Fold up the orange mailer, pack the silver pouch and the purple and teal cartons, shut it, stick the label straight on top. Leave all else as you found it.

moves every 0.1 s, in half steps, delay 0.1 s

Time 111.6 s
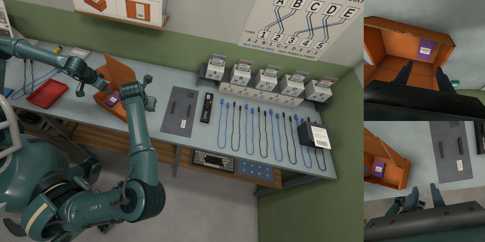C559 R476654353505593537599500486030e489608259 L421671392519594529416500554057e338613388

hold
L448486519507494499515e446492495
L397474539513490496500e392496493
L385472549514488494500e378512493
L394476553514488494500e390524490
L411482556513488496500e405530488
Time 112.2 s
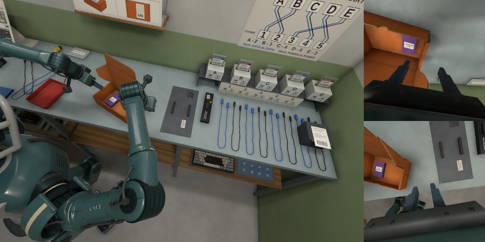C559 R476653353505593537599500486030e489608259 L404667399520591537413499549072e320613387

L423484559513488496500e422532488
L438488560516488496500e442530491
L454492561516488496500e459526493
L475496562513490496500e482518499
L492498565510490496500e497510503
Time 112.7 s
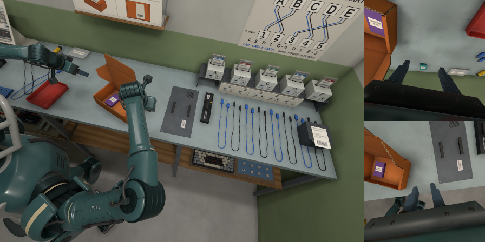C559 R476654353505593537599500486030e489608259 L384663416520584551408498538072e299622384

L504502568507492496500e510506507
L512508571506496497500e517504511
L516514575504498499500e527502515
L525518580506498497500
L536524583506496497500
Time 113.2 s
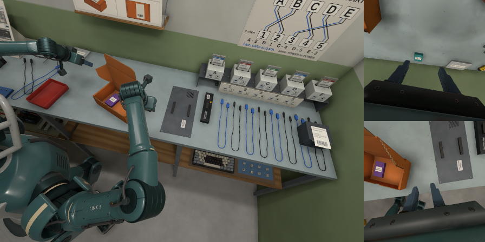C559 R476653353505593537599500486030e489608259 L386665434519580556406499533072e303623387

L548528586506496497500
L562532591506498497500e581504526
L567532586506498497500e587508523
L544520549e555510515
L516506515e518504504
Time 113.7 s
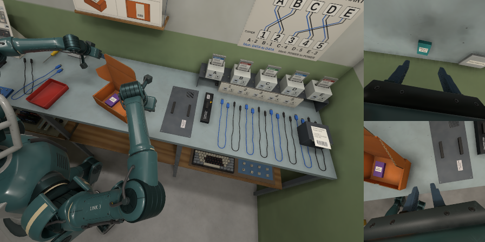C559 R476654353505593537599500486030e489608259 L400673460518577561405499530072e324625394

hold
L501500499
hold
hold
hold
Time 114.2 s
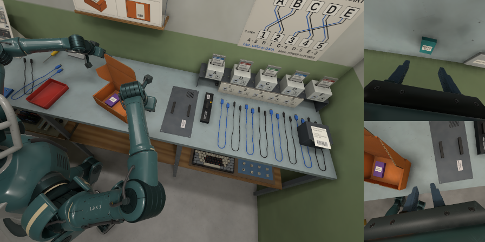C559 R476654353505593537599500486030e489608259 L401674460519577562405499530072e324625394

L500502500
hold
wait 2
L503528514
L506554528499498499500
L507560527
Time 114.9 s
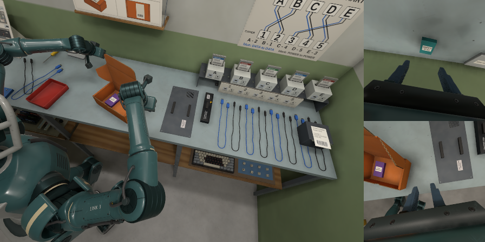C559 R476654353505593537599500486030e489608259 L401678462519577561404500530072e326628395

L504550518
L503542511
L501540507
L501534504
L501526501
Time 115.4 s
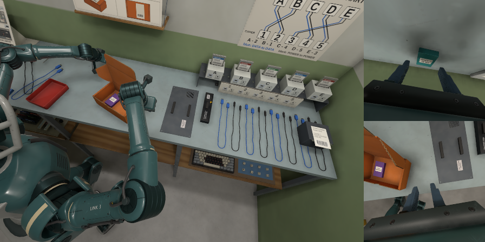C559 R476654353505593537599500486030e489608259 L402691466518577561404500529072e329634397

L500516500
hold
hold
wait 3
L501498501
hold
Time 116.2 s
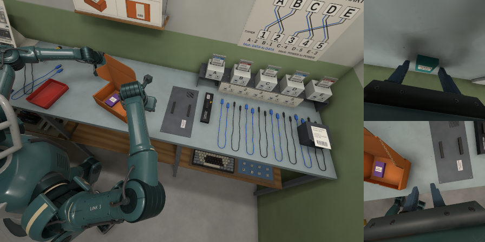C559 R476654353505593537599500486030e489608259 L402693467518577561404500529072e329635397

hold
hold
L500500500500500500460
L500500500500500500460
L500500500500500500460
L500500500500500500460
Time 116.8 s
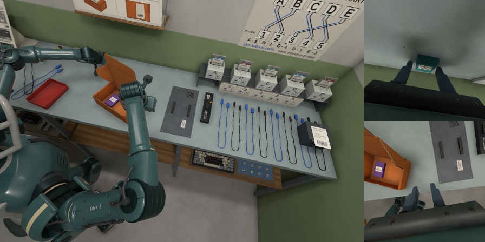C559 R476654353505593537599500486030e489608259 L403693467518577561404500529049e329635397

L500500500500500500460
L500500500500500500490
L500500500500500500490
L500500500500500500490
L500500500500500500490
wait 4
L500458500e499474493
L500414497e494460489
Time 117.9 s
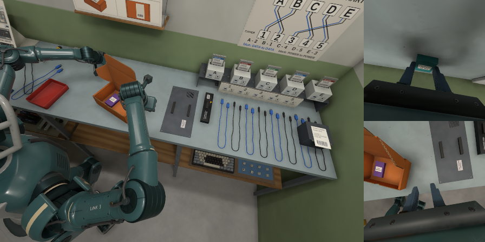C559 R476654353505593537599500486030e489608259 L403690467519577561404500529043e329633397

L496392484
L490398476
L487424465
L483458452
L471484438499502501500
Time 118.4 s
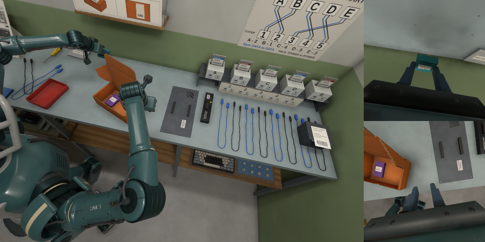C559 R476654353505593537599500486030e489608259 L400667458519577561404500529043e322624393

L461496423499504501500e438490481
L452500409499504501500
L448502402497504503500
L452502400496504501500
L458502403496504501500e445506477
